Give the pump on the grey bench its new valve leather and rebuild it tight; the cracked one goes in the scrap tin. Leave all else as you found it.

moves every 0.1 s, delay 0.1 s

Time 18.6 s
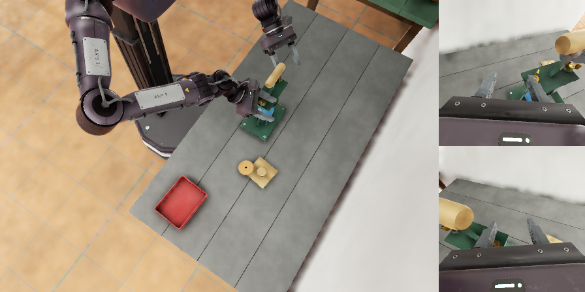C570 R540734369582556488485500401059e427663331 L555735407543556429415500447059e523697536

R483502512 L484498490
R477502505 L486498486
R474502499 L494499482
R475502493 L504500480e505509478
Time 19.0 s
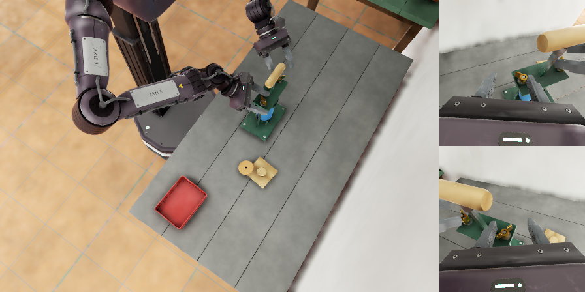C570 R534734372582555488485500401060e424663331 L551734403543556429415500447059e523700533

R484500487 L511500480e507506478
R494499483 L516500482
R502499481 L518500493
R508499483e503494499 L517499503
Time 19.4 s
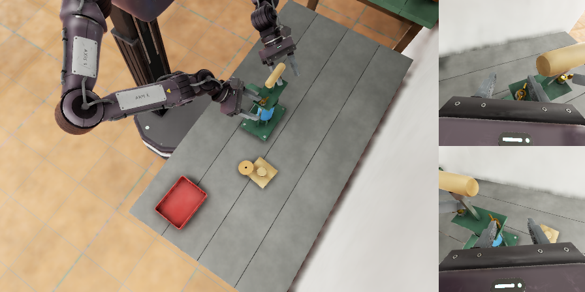C570 R528734367582556489486500401060e416662330 L556734395543556429415500448060e525703524

R515499490 L515499510
R521499497 L513500515
R523500503 L505502519
R521500508 L496503521
